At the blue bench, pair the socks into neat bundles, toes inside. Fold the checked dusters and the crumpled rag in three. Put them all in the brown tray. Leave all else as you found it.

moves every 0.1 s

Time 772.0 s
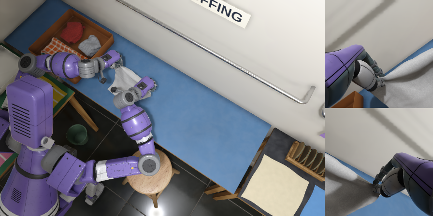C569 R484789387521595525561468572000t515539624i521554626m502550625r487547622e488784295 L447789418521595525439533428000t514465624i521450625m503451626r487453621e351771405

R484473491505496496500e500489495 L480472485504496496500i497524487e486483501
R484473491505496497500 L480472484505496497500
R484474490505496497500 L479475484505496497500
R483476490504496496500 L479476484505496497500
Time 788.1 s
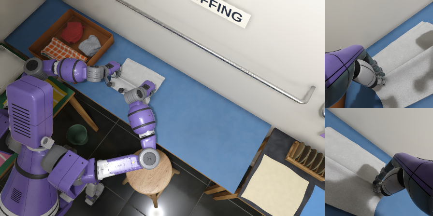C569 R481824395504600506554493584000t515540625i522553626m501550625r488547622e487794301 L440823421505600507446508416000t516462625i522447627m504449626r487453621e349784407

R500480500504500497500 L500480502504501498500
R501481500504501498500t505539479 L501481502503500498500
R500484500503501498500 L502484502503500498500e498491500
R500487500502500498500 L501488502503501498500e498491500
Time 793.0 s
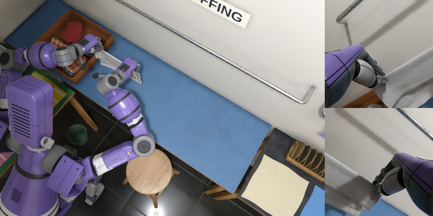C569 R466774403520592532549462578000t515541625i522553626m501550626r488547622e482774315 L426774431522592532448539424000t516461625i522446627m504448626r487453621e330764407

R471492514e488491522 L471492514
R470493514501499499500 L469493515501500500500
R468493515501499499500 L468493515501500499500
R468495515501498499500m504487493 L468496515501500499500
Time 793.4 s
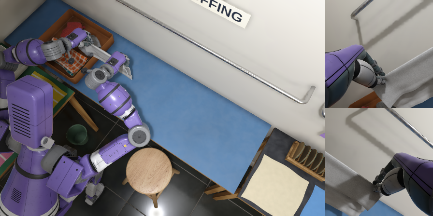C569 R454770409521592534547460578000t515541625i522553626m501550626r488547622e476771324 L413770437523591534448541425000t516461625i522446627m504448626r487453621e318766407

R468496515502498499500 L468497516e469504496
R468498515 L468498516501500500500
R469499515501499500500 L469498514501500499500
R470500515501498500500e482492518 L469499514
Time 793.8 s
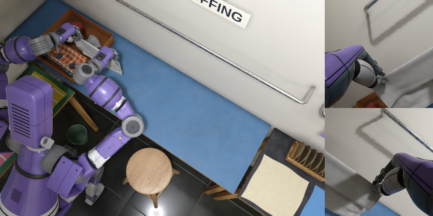C569 R439769416521591536545458579000t515541625i522553626m501550626r488547622e469768333 L399769444524591535449542425000t516461625i522446627m504448626r487453621e306768405

R470500515e481492518 L469499515
R470499514 L470500515
R469499514501499500500 L470500515
R470501515501498499500 L470501515501500500500
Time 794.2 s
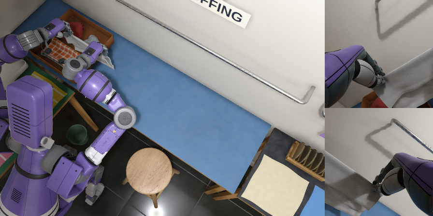C569 R427769423521590538544457579000t515541625i522553626m501550626r488547622e461766341 L386769450524590535449543425000t516461625i522446627m504448626r487453621e296771403

R470501515 L469500515
R469500514 L469500515
R469499514500499500500e476494514 L469500514
R470500513501498500500e476493512 L470500513e480503490
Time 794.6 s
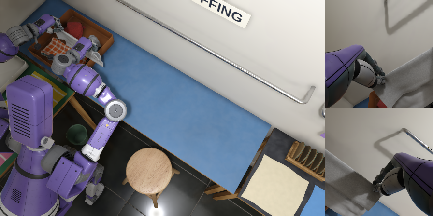C569 R416769428521590538542457580000t515541625i522553626m501550626r488547622e451764348 L375769456524590536449543426000t516461625i522446627m504448626r487453621e288774399

R470500512501498500500 L470500513
R469500511 L469499512
R469500511500499500500 L469501511
R467501511500498500500e473490508 L467501511
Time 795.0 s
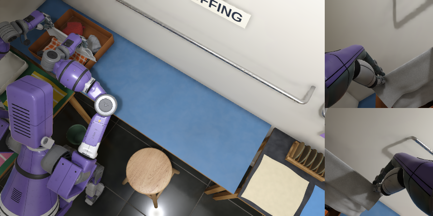C569 R402769434520590539541457580000t515541625i522553626m501550626r488547622e440762353 L361769462524590536449544426000t516461625i522446627m504448626r487453621e281776395

R466502511e472480503 L466502511
R465503510500498500500e471478501 L464504510
R466505508e473482499 L465506508
R468507504500498501500e474485500 L467507505
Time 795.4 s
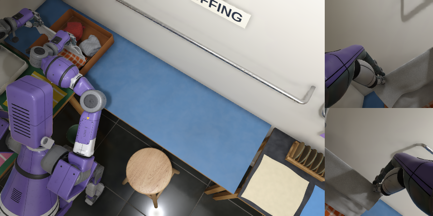C569 R387770438519590539539457582000t515541625i522553626m501550626r488547622e428754354 L347770466524590536449544426000t516461625i522446627m504448626r487453621e274778390

R472508500e479489499 L471508501499500500500
R477510496499499501500e484495501 L476510496499500501500
R481512493 L481512492498500501500
R487513492499499501500 L487513492
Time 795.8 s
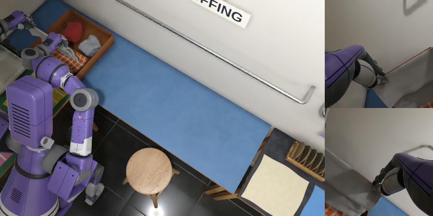C569 R377775437518591538538458582000t515541625i522553626m501550626r488547622e421752354 L336775465524591535449542425000t516461625i522446627m504448626r487453621e268780384

R490512493 L491512493499500501500
R495507496499500500500 L495508496
R498503498
L500500500
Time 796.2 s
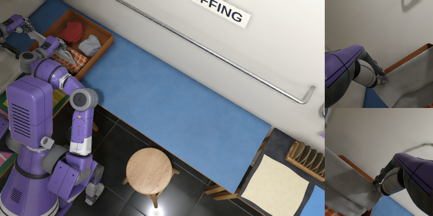C569 R375778435517591537538459583000t515541625i522553626m501550626r488547622e420753355 L334778463523591534449541425000t516461625i522446627m504448626r487453621e266781381

hold
hold
hold
hold
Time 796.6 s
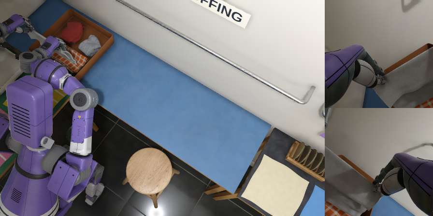C569 R375778435517591537538459583000t515541625i522553626m501550626r488547622e420753355 L334778463523591534449541425000t516461625i522446627m504448626r487453621e266781381

hold
hold
hold
hold
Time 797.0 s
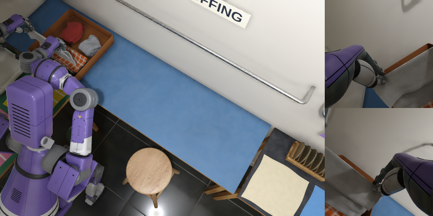C569 R375778435517591537538459583000t515541625i522553626m501550626r488547622e420753355 L334778463523591534449541425000t516461625i522446627m504448626r487453621e266781382

hold
hold
hold
R498503497 L498504497
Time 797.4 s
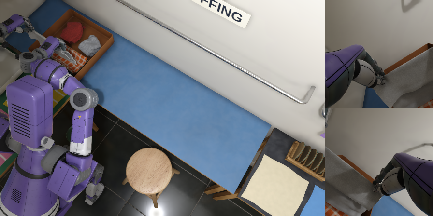C569 R375778435517591537538459583000t515541625i522553626m501550626r488547622e420753355 L334778463523591534449541425000t516461625i522446627m504448626r487453621e266781382

R496507495 L496508495
R496513494 L496513495
R497517496 L497517496
R500519499 L499520499
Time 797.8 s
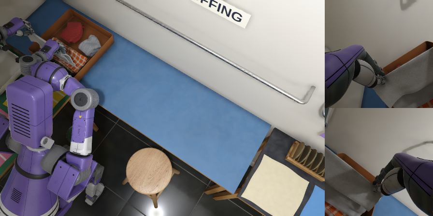C569 R373783433517591537538459583000t515541625i522553626m501550626r488547622e421755356 L333783461523591534448541425000t516461625i522446627m504448626r487453621e263783378

R501519502499500501500 L501519502
R504518506e503506502 L505518506
R508516511 L507516510
R509515512 L508515512
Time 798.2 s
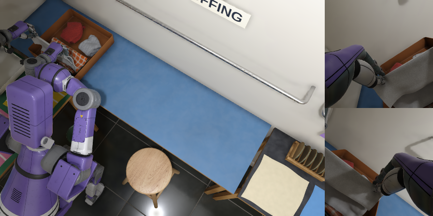C569 R375790435517592537538460583000t515541625i522553626m501550626r488547622e422758357 L334790463523591534449541425000t516461625i522446627m504448626r487453621e263783378

R509515513 L509515513
R508514512 L509515513
R508514512 L508514512
R509513513 L508513513
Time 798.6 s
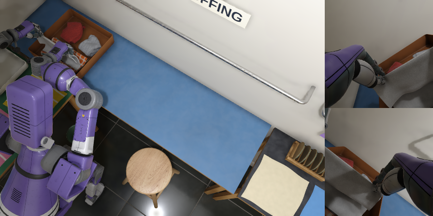C569 R378796440517592537538460583000t515541625i522553626m501550626r488547622e423762358 L338796468523591534448541425000t516461625i522446627m504449626r487453621e265784381

R509514513 L508513513
R508513513 L509513513
R509514513e503517504 L509514513500500500500e504502505
R509513513e503516503 L509513513
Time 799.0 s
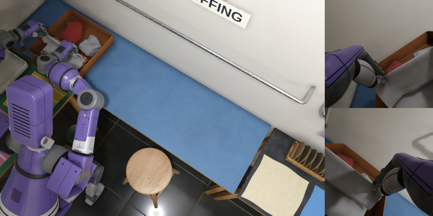C569 R382801446517592536538460583000t515541625i522553626m501550626r488547622e424767360 L341802473523591534448541425000t516461625i522446627m504449626r487453621e269785385

R509513513e502513502 L509512513
R508511512e500510502 L508512512
R507510510e499507502 L507510511
R506509508e499506502 L506509509
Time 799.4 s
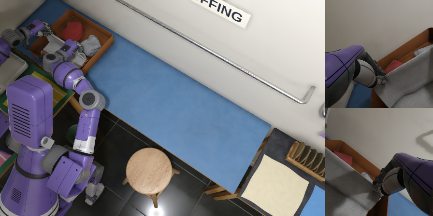C569 R385807451517592536538460583000t515541625i522553626m501550626r488547622e424772361 L345807479523591533448541425000t516461625i522446627m504449626r487453621e273786389

R505506506 L504506506
R503503503 L502503503
R501501501
hold
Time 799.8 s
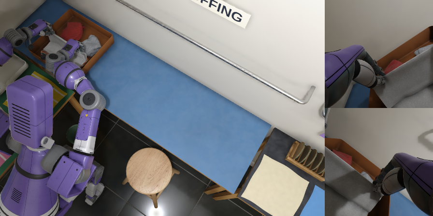C569 R387808452516592537538460583000t515541625i522553626m501550626r488547622e424773361 L346808480523591534448541425000t516461625i522446627m504449626r487453621e274786390

L500500500
hold
hold
R498498498501500499500 L498498497
R497497495 L496497494501500499500
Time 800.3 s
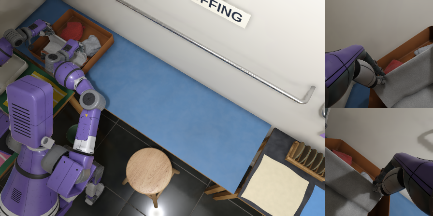C569 R386808452517591537538459583000t515541625i522553626m501550626r488547622e424773361 L346808480523591534448541425000t516461625i522446627m504449626r487453621e274786390

R494498491502500499500 L494497491
R493500489502500499500e503503500 L493500489501500499500
R492503488e503510501 L492503489
R492505488501500499500 L492505488501500499500
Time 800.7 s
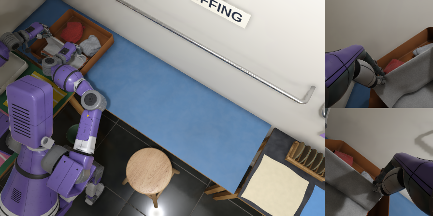C569 R383808447518590539538457582000t515541625i522553626m501550626r488547622e425774361 L343808475524590535449543425000t516461625i522446627m504448626r487453621e269786386

R492507488 L492506489
R492507489 L492507489
R493509490 L493509489500501500500
R493510491 L493510490
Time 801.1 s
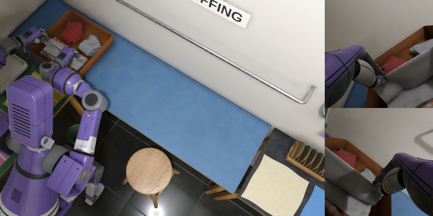C569 R380811443519590540537456582000t515541625i522553626m501550626r488547622e425777361 L340811471525590536449544426000t516461625i522446627m504448626r487453621e265786381

R494511491 L494511491
R494511491499500501500 L495511492499500501500
R495512492498500501500 L495512493498500502500
R495513494497500501500 L495512494498500501500
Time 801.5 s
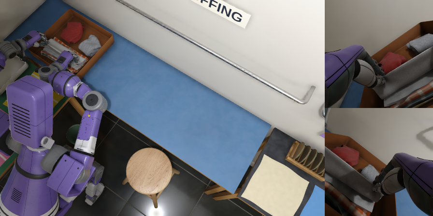C569 R378815440518590539538457582000t515541625i522553626m501550626r488547622e425779361 L337815468524591535448542426000t516461625i522446627m504448626r487453621e263786378

R496513495497500501500 L496513494497500501500
R497512495497500502500 L497513495497500502500
R498512496496500502500e502513500 L498513496496500503500
R498512497496500502500e501515500 L498511498496500503500
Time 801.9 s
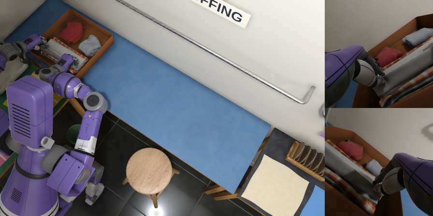C569 R377821438516593534539463584000t515541625i522553626m501550626r488547622e425783362 L336821465521593530447537423000t516461625i522446627m504449626r487453621e262787377

R498510498497500501500 L498510498497500502500
R499507499498500501500 L499507499498500501500
L499504499
hold
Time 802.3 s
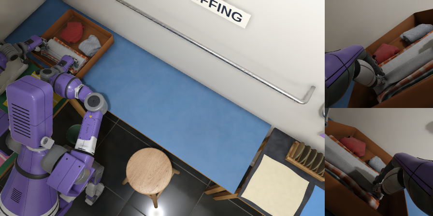C569 R376824437515594531539465585000t515541625i522553626m501550626r488547622e425786362 L335824465520594528447534423000t516461625i522446627m504449626r487453621e263787378

hold
R500500500
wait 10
R500500500496500501500 L500501500497500503500
R499501499493500503500 L499501499494500505500
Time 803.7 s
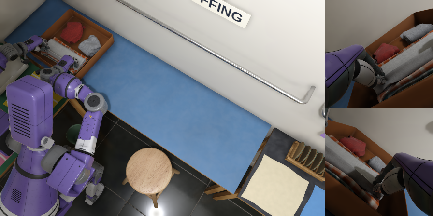C569 R376824437514594530539467586000t515541625i522553626m501550626r488547622e425786362 L335824465519595527446533422000t516461625i522446627m504449626r487453621e263787378

R498501498492501504500 L499501498493500505500
R498502498492501504500 L499501498493500505500
R498501498491501504500 L498501498492500505500
R499501498491501504500 L499501498492500506500
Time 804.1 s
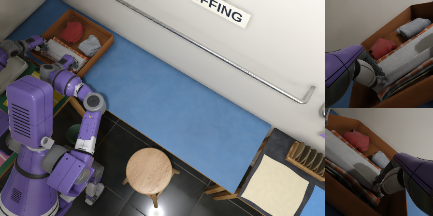C569 R375825436510598520542478588000t515541625i522553626m501550626r488547622e423786362 L335825464512598518445522420000t516461625i522446627m504449626r487453621e265787381

R498501498492501504500e497496500 L499501498493500506500
R498501498492501504500 L499501498493500505500
L499500499495500503500
hold
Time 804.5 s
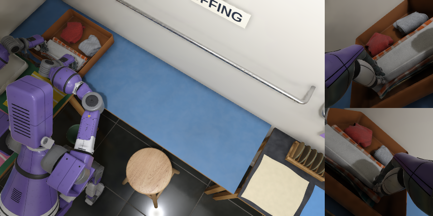C569 R374825435504600508544491589000t515541625i522553626m501550626r488547622e422785362 L334825462505600507443509418000t516461625i522447627m504449626r487453621e268787384

L500500500
hold
Rt505539479i496475487 Lt504460478i496526487m500512493
R500500500499500500500t504527487i498484493m503494496r500505500 Lt502471486i497517492m500505496r499494501
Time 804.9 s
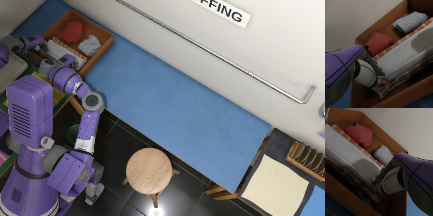C569 R374825435504600508544491589000t515541625i523553626m501550626r488547622e422785362 L334825462505600507443509418000t516461625i522446627m502451625r487453621e268787384

Rt501503496i499502498m502508499r499511501 L500500501t500495496i499497499m501491499r500489500
R501499501499500501500t499485500i498515500m502514499r500517501e500493500 L500500501499500501500t500513500i500492498m501483501r499476502
R501499501498500501500t498482500i495516500m501517500r500519501e501491499 L501499501498500501500t500517500i504485499m501486500r500483500
R502499501498500501500t499480501i496515498m501515500r501512499e500491500 L501498501498500501500t499519501i503485499m501486501r501489499
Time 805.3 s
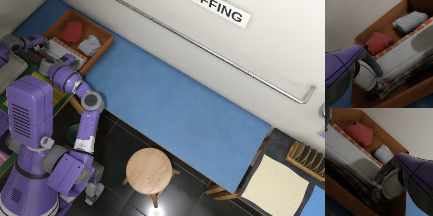C569 R374825435503600505544494590024t515528624i521567626m504566625r487566623e422783362 L334825463504600505443507418022t515472624i520434625m504435625r487432622e269787385

R501499501498500501500t500492500i499506499m500507500r500506499e499493500 L501499501t500508500i501492500m501493500r501497499
R501498502t500499500i500501499m500502500 L501499501499499501500t500501500m500497501
R500498501499500501500r500501500 L501499501499499501500i499502500
R500499501499501501500 L501499501499500501500m500501500
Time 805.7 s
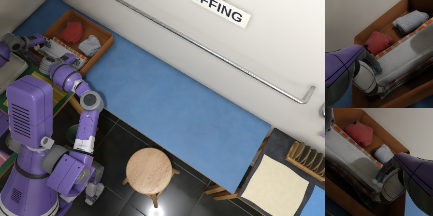C569 R375824435502600504544496590031t515524624i521570625m504570625r487570622e421781362 L334824463502600504444505417031t515476624i521430625m504430626r488430622e270786386

Rt500501500 L500500501
R500500500
hold
hold
R500495499498499501500 L499494498498500501500
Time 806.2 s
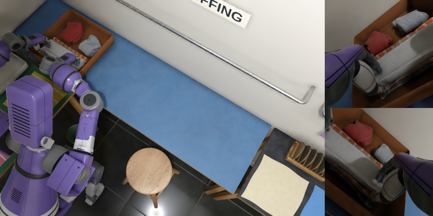C569 R375824435502600503545496589031t515524624i521570625m504570625r488570622e421781362 L334824463502600504443504418030t515476624i521431625m504431625r488430622e270787387

R499489497497498501500 L498488497497500502500
R498482497e500485498 L499481497
R498477497500499500500e500477497 L499477497
R498475498502499500500e499479498 L499475498501500499500
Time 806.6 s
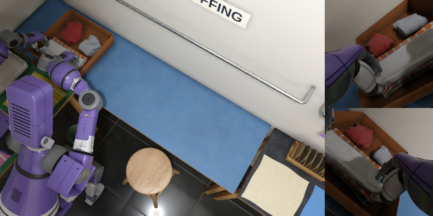C569 R374818434501600501543499590031t515524624i521570625m504570625r488570622e421775362 L334818462501600501443501418030t515476624i521431625m504431625r488430622e271785387

R499474499503500499500e500485497 L499474499502500498500
R500475500503501498500e498486497 L500474500503500498500
R501475501504501498500e498481496 L500476501504500498500e500497500
R502477501504501498500e498478495 L502477502504500497500e499493501
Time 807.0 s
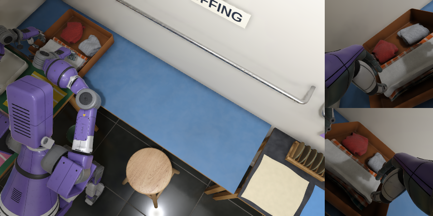C569 R374808434502600505543495590031t515524624i521570625m504570625r488570622e420768360 L333808462503600504444505418030t515476624i521431625m504431625r488430622e271784387

R503479502504501498500e498481495 L502480502503500498500
R502483503 L502483502503500498500
R502488503502500499500 L502488502
R501493501 L501493501501500499500
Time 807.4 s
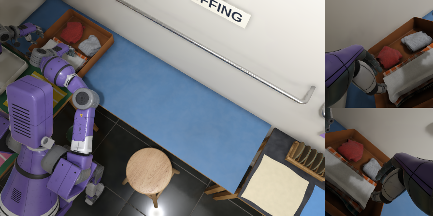C569 R375800435505599510544489589031t515524624i521570625m504570625r488570622e419763359 L334800463506599509444511418030t515476624i521431625m504431625r488430622e271782388

hold
L500500500
hold
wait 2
R505493497501500500500t500494500i500506500m500506500r500507500 L499492498t500506500i500494500m500494500r500494500
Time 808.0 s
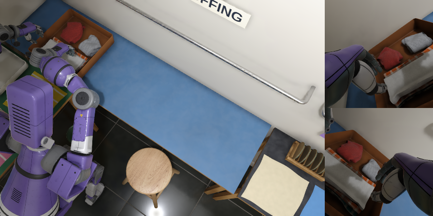C569 R375799435505599510544488589031t515524624i521570625m504570625r488570622e420763359 L335799463507599509444511418030t515476624i521431625m504431625r488430622e271782388

R510485493t500488500i500512500m500512500r500512500 L497484496501500499500t500511500i500489500m500488500r500488500
R516477487501499499500t500483500i500516500m500516500r500516500 L496474493502500499500t500516500i500484500m500484500r500487500
R519474483501498499500t500482500i500518500m500517500r500516500 L495470491503500499500t500518500i500483500m500483500r500485500
R522474482502498499500t500486500i500514500m500514500r500514500 L495470490503500499500t500515500i500485500m500486500r500485500
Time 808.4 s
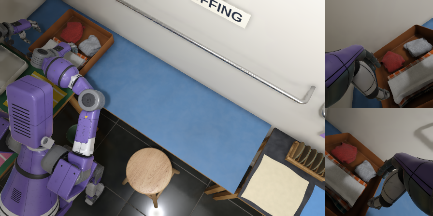C569 R382790430506599513542486589069t515505625i521589625m504589625r488589622e427758356 L333788460508599513444515419067t515494625i521412625m504412625r488413622e271780387

R523477482502498499500m500508500e527481484 L494473491502500498500i500491500m500491500
R525480480t500496500e529481481 L494476491502501498500
R526483479500498500500 L494478491
R527486479500497500500 L495481491501502499500
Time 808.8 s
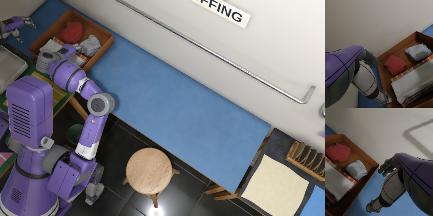C569 R391783423506599515540484590080t515499625i521594625m504594625r488595622e439752349 L331780457510598515444518419080t515501625i521406625m504406625r488405622e270779386

R528486479500497499500 L495481491501502499500
R528487478500497499500 L494483490502502499500
R528489478500497500500 L494483490502502499500
R530490477e530498476 L494485490501502499500
